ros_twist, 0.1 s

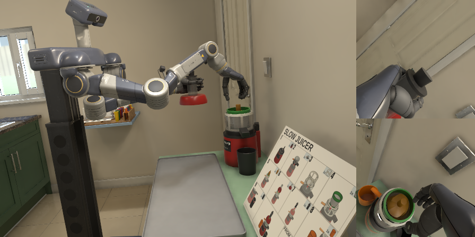R 679 -1 321, 0 0 -100, 94 35 0, 46, tips 15 16 124, 21 77 125, 4 77 125, -13 78 122, -28 79 109. L 536 178 387, 99 -17 0, -17 -98 -4, 5, tips 16 -29 121, 23 -52 124, 4 -45 121, -12 -50 122, -26 -55 107. Base. Camera 561 -1261 502, -11 97 -20, 99 9 -10

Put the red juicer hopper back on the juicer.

right_twist: {linear: {x: -0.092, y: -0.196, z: 0.014}, angular: {x: 0.00, y: -0.02, z: -0.07}}
right_gripper: {position: 0.045}
right_thumb: {thumb_x: 0.000, thumb_y: 0.000, thumb_z: 0.000}
right_index: {index_x: 0.000, index_y: 0.000, index_z: 0.000}
right_middle: {middle_x: 0.000, middle_y: 0.000, middle_z: 0.000}
right_ring: {ring_x: 0.000, ring_y: 0.000, ring_z: 0.000}
right_little: {little_x: 0.000, little_y: 0.000, little_z: 0.000}
left_twist: {linear: {x: 0.088, y: -0.067, z: 0.013}, angular: {x: 0.00, y: -0.01, z: 0.09}}
left_gripper: {position: 0.000}
left_thumb: {thumb_x: 0.000, thumb_y: 0.000, thumb_z: 0.000}
left_index: {index_x: 0.000, index_y: 0.000, index_z: 0.000}
left_middle: {middle_x: 0.000, middle_y: 0.000, middle_z: 0.000}
left_ring: {ring_x: 0.000, ring_y: 0.000, ring_z: 0.000}
left_little: {little_x: 0.000, little_y: 0.000, little_z: 0.000}
cmd_vel: {linear: {x: 0.000, y: 0.000}, angular: {z: 0.00}}
